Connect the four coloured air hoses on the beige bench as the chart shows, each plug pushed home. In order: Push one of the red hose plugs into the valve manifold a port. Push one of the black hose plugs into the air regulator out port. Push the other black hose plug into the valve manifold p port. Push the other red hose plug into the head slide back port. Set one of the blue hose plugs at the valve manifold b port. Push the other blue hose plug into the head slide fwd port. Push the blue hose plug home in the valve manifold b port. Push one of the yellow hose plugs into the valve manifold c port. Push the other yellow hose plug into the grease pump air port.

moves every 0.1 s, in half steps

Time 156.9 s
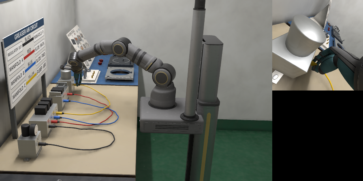C521 R414670729493600501518501598007t511529605i521548606m505549605e483597671

R486500497t505530486m499486493
R481498494
R479498492
R479500492
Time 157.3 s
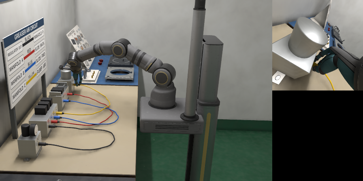C521 R413670729493600501519500598006t507530604i521548606m500548605e482599671

R479500492
R477500490
R477498488
R479500492
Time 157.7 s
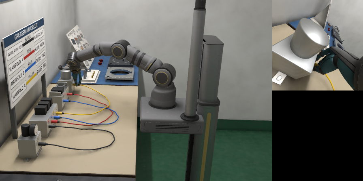C521 R412670728493600501519500598006t506531604i521549606m499550606e481601671

R481500494
hold
R486500495
R486500495
hold
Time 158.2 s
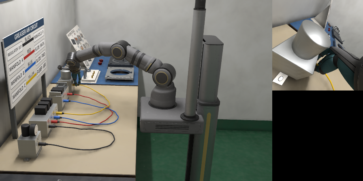C521 R411670728493600501519500598006t506531604i521549606m499550606e481602672

hold
R494500495
R502500498
R506500499
R504500500
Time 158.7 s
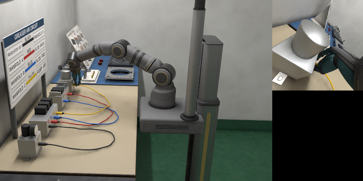C521 R412670728493600501518501598006t507531604i521549606m500550606e482600671

Rt507520491i497489495m505490494
Rt505503498i499500498m505500498
Rt505491500i499508499m504508499
R498500500t504489501i499509500m502509500
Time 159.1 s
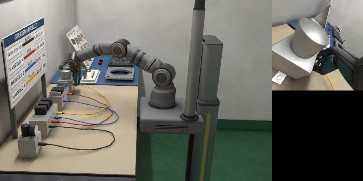C521 R412670728492600501518501598011t510529604i521552605m504552605e482599671

Rt503489501i499509500m501509500
Rt501495500i499504500m501504500
Rt500499500m500501500
Ri500499500m500499500
hold
R500496500
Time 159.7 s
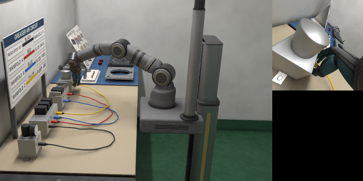C521 R412670728492600501518501598027t513520604i520559605m505559605e482599671

R508480501
R520460500
R544442499
R566434499
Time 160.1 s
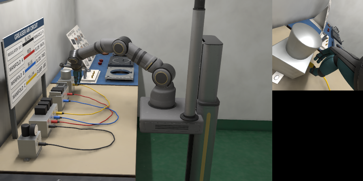C521 R415665728492600501518501598026t513520605i520558605m505559605e484594671

R589434499
R603436499
R605436497
R601438497
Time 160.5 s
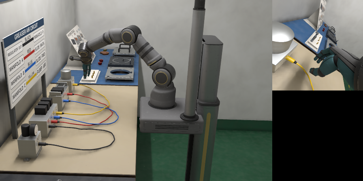C521 R430654728492600501518500598026t513520605i520558605m505559605e496579667

R589442497
R574450500
R550466501
R526482501
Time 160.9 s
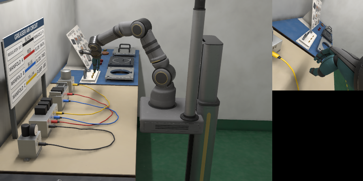C521 R443646728492600501518500598026t513520605i520558605m505559605e508570663

hold
hold
R500500500
hold
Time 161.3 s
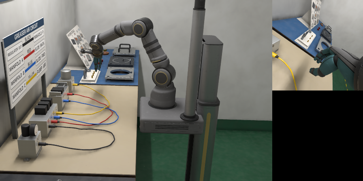C521 R444645728492600501518501598026t513520605i520558605m505559605e509570663

hold
hold
hold
hold
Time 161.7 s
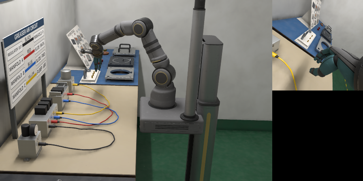C521 R444645728492600501518501598026t513520605i520558605m505559605e509570663

hold
hold
hold
hold
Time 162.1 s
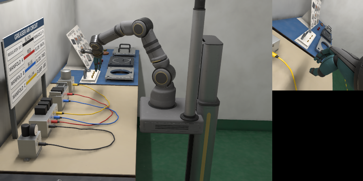C521 R444645728492600501518501598026t513520605i520558605m505559605e509570663

done
